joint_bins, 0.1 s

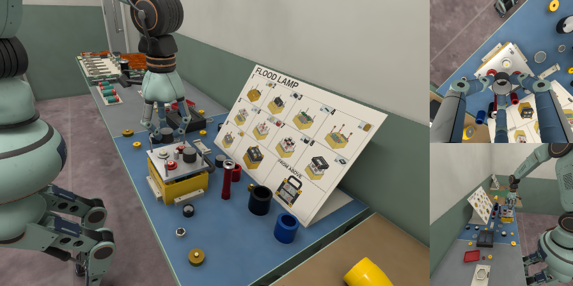R joints 48 18 108 10 49 -74, 296 -337 170, 0 1 -100, 94 34 1, 30, tips 0 -22 146, 21 12 146, -20 12 146. Torso joints 255. Base. Camera 124 -820 459, 46 71 -53, 85 -52 5

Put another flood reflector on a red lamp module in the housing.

131 131 124 128 130 125 27 128 128 128 128 128 128 128 128 128 128 128 128 128
